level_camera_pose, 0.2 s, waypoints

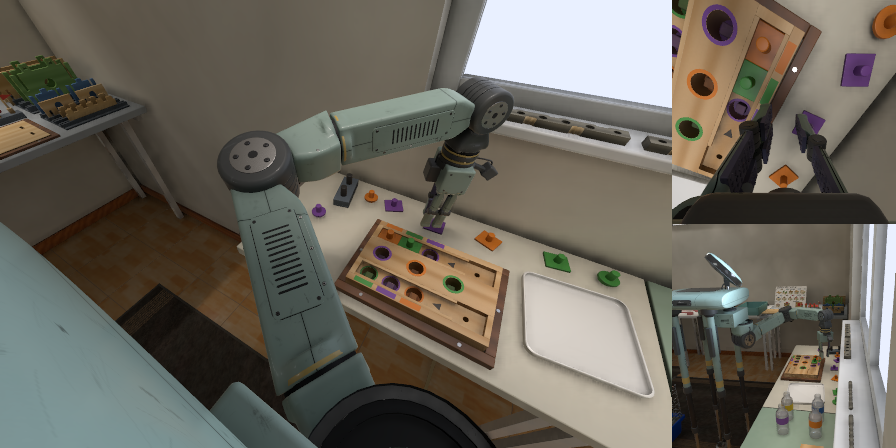R 216 427 432, -7 100 0, 5 0 100, 28. Base. Camera 515, 0 73 68, 100 0 0
R554607358493600500505500600028 B500500500

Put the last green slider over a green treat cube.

R556607360493600502521500598028
